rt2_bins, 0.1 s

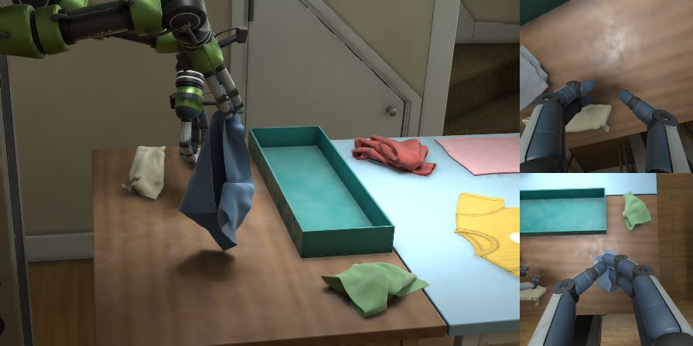R 347 -171 318, 45 0 -89, 7 -100 4, 0, tips 0 -7 146, 12 3 148, -12 3 147. L 313 108 123, 10 0 -99, -42 -91 -5, 34, tips 0 26 145, 12 -25 147, -12 -25 147. Base. Camera 127 -1543 788, 18 90 -39, 98 -18 4

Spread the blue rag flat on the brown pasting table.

0 126 133 130 128 128 129 255 128 128 128 128 128 128 128 128 128 128 128 128 128 128 128 186 128 128 128 128 128 128 128 128 128 128 128 128
